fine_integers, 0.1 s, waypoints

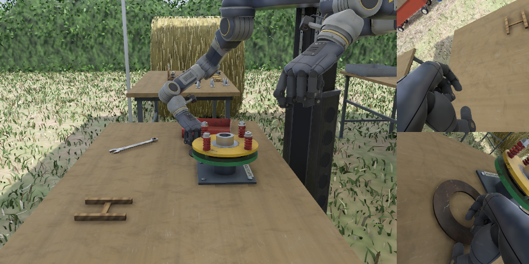R 260 -222 7, -1 7 -100, -18 98 7, 27, tips 17 18 107, 16 76 108, 6 44 74, -10 40 66, -21 39 59. L 428 339 273, 0 0 -100, -99 17 0, 17, tips 17 -24 106, 17 -69 108, 7 -44 74, -10 -40 66, -21 -39 59. Base. Camera 994 749 424, -58 -76 -28, -79 61 -1
25953,-22185,744,2834,-31225,-1032,2699,1650,1766,10686,1616,7572,10778,640,4359,7388,-972,4003,6623,-2097,3945,5935,42786,33912,27256,20203,-24037,55,1712,1718,-2430,10595,1697,-6911,10769,653,-4373,7420,-975,-3982,6600,-2100,-3870,5927,0,0,0

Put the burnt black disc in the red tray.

26010,-22186,-148,2749,-31240,-1071,2729,1630,1732,10702,1619,7577,10774,641,4393,7337,-979,4000,6562,-2071,3948,5945,42785,33969,27235,20128,-24114,24,1713,1629,-2440,10576,1686,-6903,10771,654,-4375,7431,-980,-3985,6600,-2074,-3861,5920,14,-33,1
